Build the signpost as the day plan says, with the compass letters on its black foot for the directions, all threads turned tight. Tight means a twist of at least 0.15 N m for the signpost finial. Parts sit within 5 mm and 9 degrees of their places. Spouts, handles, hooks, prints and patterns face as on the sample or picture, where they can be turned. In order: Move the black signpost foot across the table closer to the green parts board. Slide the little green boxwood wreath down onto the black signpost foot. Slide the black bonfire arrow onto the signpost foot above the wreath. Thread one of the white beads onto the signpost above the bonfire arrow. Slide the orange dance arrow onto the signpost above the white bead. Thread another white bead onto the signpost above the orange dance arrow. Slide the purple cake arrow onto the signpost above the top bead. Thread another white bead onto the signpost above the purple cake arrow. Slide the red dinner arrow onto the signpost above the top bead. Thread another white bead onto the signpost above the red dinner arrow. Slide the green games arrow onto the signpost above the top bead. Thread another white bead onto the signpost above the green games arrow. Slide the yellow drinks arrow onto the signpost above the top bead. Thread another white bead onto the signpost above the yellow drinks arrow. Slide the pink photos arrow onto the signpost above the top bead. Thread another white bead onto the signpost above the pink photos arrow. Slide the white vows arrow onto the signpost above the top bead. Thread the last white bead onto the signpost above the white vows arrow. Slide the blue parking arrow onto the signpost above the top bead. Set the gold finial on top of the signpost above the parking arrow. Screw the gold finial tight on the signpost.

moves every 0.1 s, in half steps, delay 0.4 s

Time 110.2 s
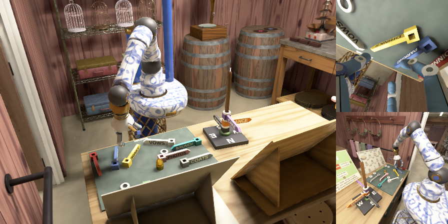C529 R444656476493595530406504466064t500446646i523513647m466519646e473553521

R419524481494484499500
R442520486496488498500
R472510492497494500500
hold
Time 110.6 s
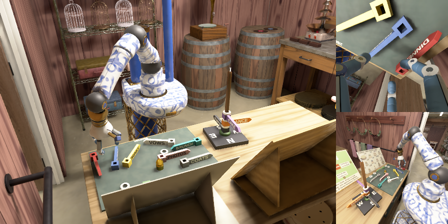C529 R422662471490596525411503454064t500446646i523513647m466519646e462560516

R500498500
hold
hold
hold
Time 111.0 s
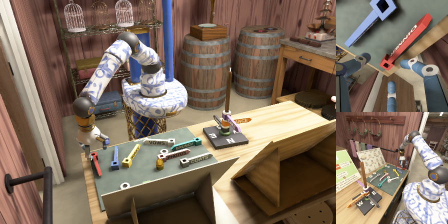C529 R414665468490597523414503450064t500446646i523513647m466519646e457564515

Rt500521500
Rt500522501
Rt500521500
Rt500514499
hold
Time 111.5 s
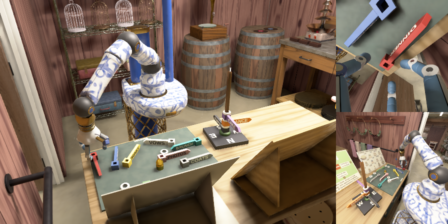C529 R414665469490597522414502450064t500447646i523513647m466519646e457563515

Rt500504500
hold
hold
hold
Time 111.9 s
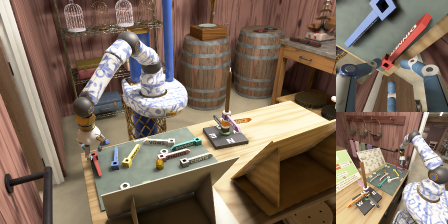C529 R414664469490597522414502450046t500473647i523513647m466519646e457563515

R500528500
R500552500
R500554500
R500538500
R500520500
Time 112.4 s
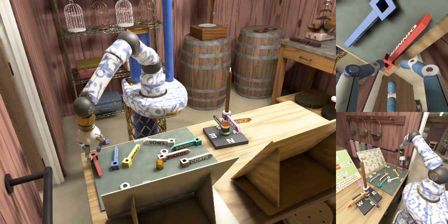C529 R415666469490597522414502450045t500475647i523513647m466519646e457564514

hold
hold
R501500502
Rt500505502i496498501m505498501
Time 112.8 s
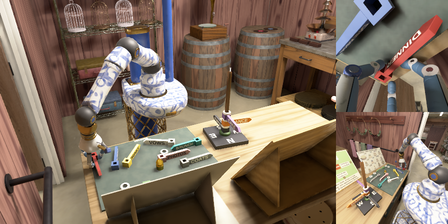C529 R415675469490597523414503450045t500475647i523513647m466519646e456569512

R500500500t500505501
Rt500505501m505497500
Rt500506500i495497500m506496500
Rt500506500i495497500
Rt500507499i495497499
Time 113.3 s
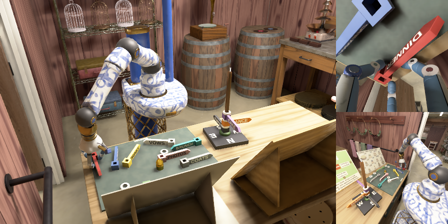C529 R415675469490597522414502450041t500477648i522513647m468519647e456569512

Rt500508498i494496498m503498499
Rt500509497i493495497m505497498
Rt500510497i493493497m506495498
Rt500510496i494492496m507493497
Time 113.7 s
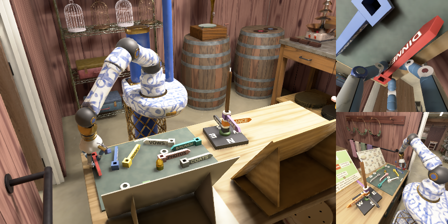C529 R415675469490597522414502450029t500483649i517510648m473516647e456569512

Rt500511496i495490496m506492497
Rt500513494m505491497
hold
R500496500
R500474500
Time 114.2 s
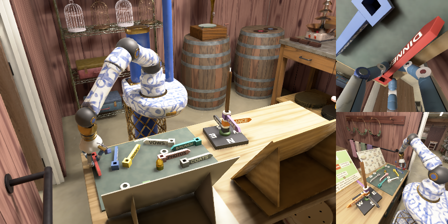C529 R415675469490597522414502450025t500486649i514510647m475516647e456569512

R501446502500496500500
R511416504500476500500
R522400508500452500500
R536394512500432500500e528412562
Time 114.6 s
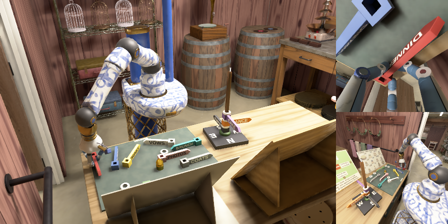C529 R415674469490597523414502450025t500486649i514510647m475515647e456568512

R547398516500422500500e530412574
R556402518501418502500e532416583
R566408521503418500500e532424585
R573412523503418500500
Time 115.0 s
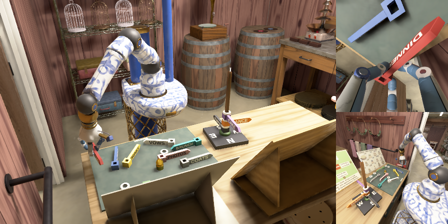C529 R417657470484597519428502431025t500486649i514510647m475515647e461553522

R576418523502418499500
R581422526502418499500
R583426528502420499500
R585428528502418499500
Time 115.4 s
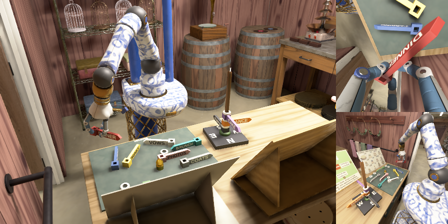C529 R429637473476597506478501402025t500486649i514510647m475515647e467536540

R588432528502418499500
R591438529502420499500
R593440527502418499500
R594442529502418499500
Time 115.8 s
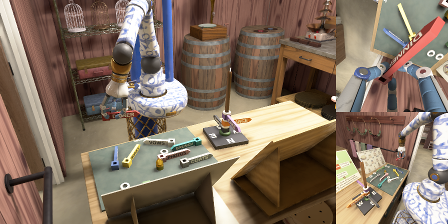C529 R446621479475596491537501407025t500486649i514510647m475515647e471527561

R595446530502418499500
R598450531502418499500
R599454529502418499500
R599458529502418499500
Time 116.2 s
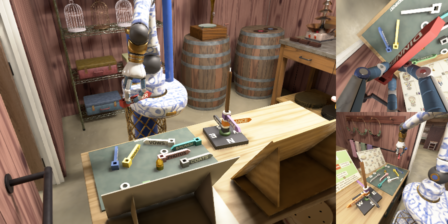C529 R465607485484596478583501444025t500486649i514510647m475515647e474524578

R601460528502418499500
R604462528503418497500
R604464528503418497500
R607468529500416497500
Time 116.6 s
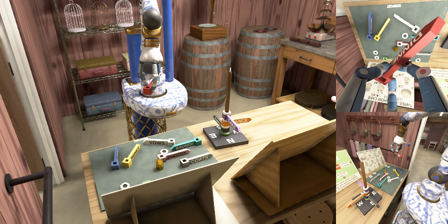C529 R485597491497596473600503499025t500486649i514510647m475515647e474523588

R607472529500418497500
R607476529502418499500
R608480527503418497500
R609484529503418497500
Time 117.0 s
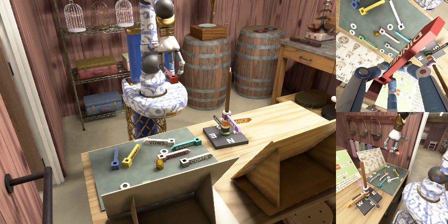C529 R507590498512596476583503555025t500486649i514510647m475515647e474524589

R608486530502418499500
R609492529502418499500
R605496527500422497500
R586498522500436497500
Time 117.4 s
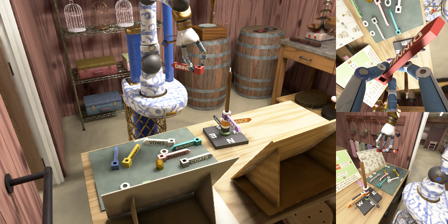C529 R529585505523597488538503592025t500486649i514510647m475515647e476523582

R559500518500456497500
R530500509502476499500
R510500502
hold
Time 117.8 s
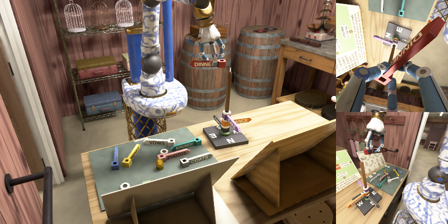C529 R551583512526597502482503598025t500486649i514510647m475515647e483525571

hold
hold
R500516500493500498500
R498532501489500496500
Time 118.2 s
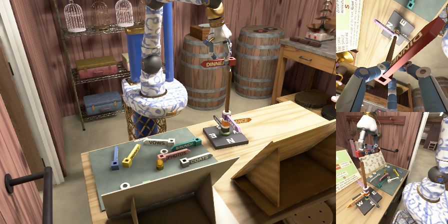C529 R556583514525596507467502594025t500486649i514510647m475515647e485526568

R498536504
R498532501497500500500
R499528498
R500524500
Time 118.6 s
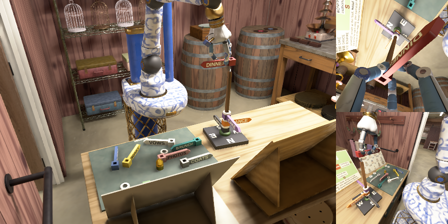C529 R556586514527596504467505594025t500486649i514510647m475515647e484525571

R500524500
R500528500
R500544500
R500562500
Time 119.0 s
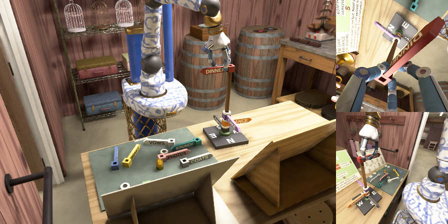C529 R556592514527596502467507594025t500486649i514510647m475515647e483525571

R500580500
R500586500
R500590500
R500590500
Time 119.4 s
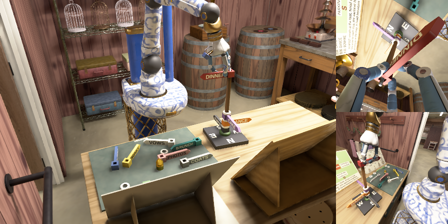C529 R556600514527596502467507594025t500486649i514510647m475515647e484525570

R500592500
R498588501
R498574501
R498558501
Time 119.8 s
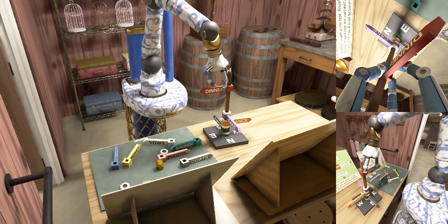C529 R556618514527596502467507594025t500486649i514510647m475515647e487527564

R500542500
R500528500
R500514500
hold
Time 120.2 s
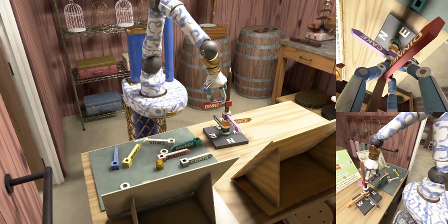C529 R556635514527596502468507594025t500486649i514510647m475515647e491530558

hold
hold
Rt500508497i497494498m500499500
Rt500501500i499499500m500499500
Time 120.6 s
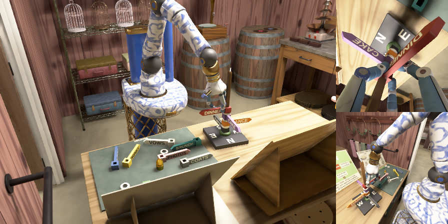C529 R556641514527596502468507594025t500486649i514510647m475515646e492531555

Rt500499500i501500500m499500500
R497496500t500499500i502500500m499500500
R486482499t500498499i502501500m498501500
R472464494500502500500t500498499i503501500m497501500
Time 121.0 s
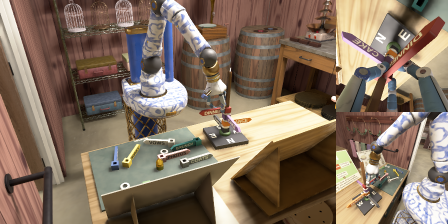C529 R556641514527596502468507594025t500486649i514510647m474516647e492531556

R457448486501516504500t500491498i507503499m494503500
R450444474502534509500t500485498i511504499m490505500
R453462456503552513500t500485499i512505500m488506500
R459486438501568514500i509504500m493504500
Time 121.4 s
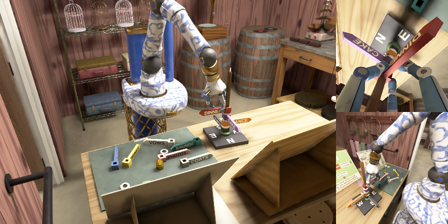C529 R555638513527596502468508594030t500483649i515512648m473517647e489529558

R470510426500576516500m498501500
R480524426497576513500m501499500
R489536426495576512500i501500500m503498500
R493542428492576509500m504498500
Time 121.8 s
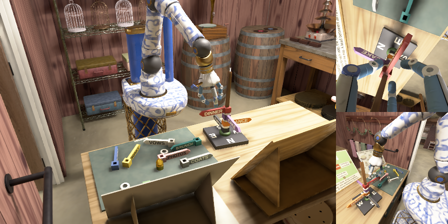C529 R545629506521598496495505600055t500468647i526516647m462522647e487528562

R497546430488576507500m504498500
R498548432487576506500m504498500
R499550433483576504500m504497500
R499552433481576502500m504497500
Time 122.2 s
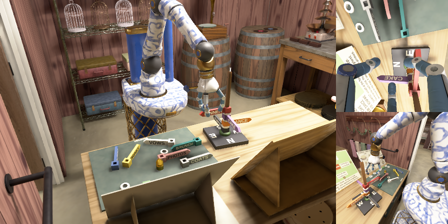C529 R541635491508599487547508588059t500465647i530517647m463521647e495532553

R501554435477574501500m504498500
R501556435476574499500
R502556436473572496500e581566485
R502556436471572496500e581576488
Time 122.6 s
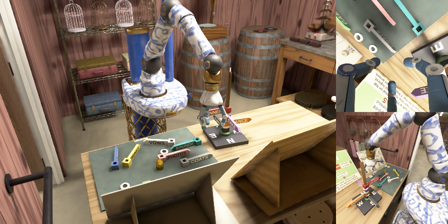C529 R540645476495597478585516550055t500465647i530517647m467519647e507541546

R500556438466570494500e574580489
R499556442468566493500e565584488
R497548453472554492500
R498536466476538493500
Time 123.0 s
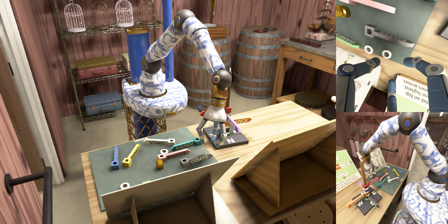C529 R539656463482594470598518497053t500465647i530517647m471517647e523554542

R498520481486522496500
hold
hold
hold
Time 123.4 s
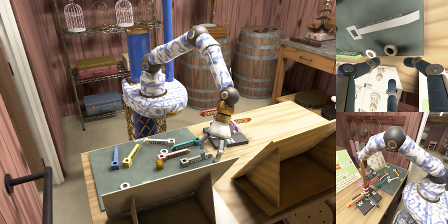C529 R539666451471588462588508453053t500465647i530517647m471517647e534569540

Rt500490500i492495500m494503500
Rt500478499i490494501
Ri490494501
Ri489494499
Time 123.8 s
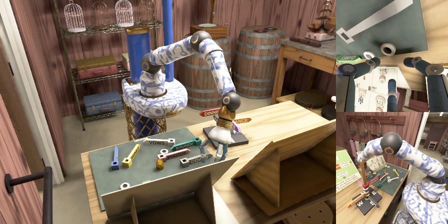C529 R538668450470587461585505447053t500465647i530517647m471517647e534571539

Ri487493498
Ri487492496
Ri487493496
Ri492495497
